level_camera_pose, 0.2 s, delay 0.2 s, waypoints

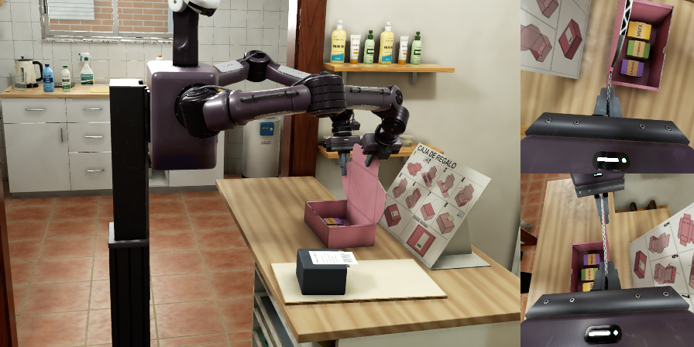R 354 463 1717, -16 77 62, 97 1 24, 2. L 311 545 1886, 12 93 -36, -95 0 -31, 2. Base. Camera 1583, 1 29 96, 100 -4 0
R589616679484577562597501524002 L578636722512593464405500469002 B500500500

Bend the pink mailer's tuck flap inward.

R589616679487577563597497524000 L578636722512593464405500469000 B500501500
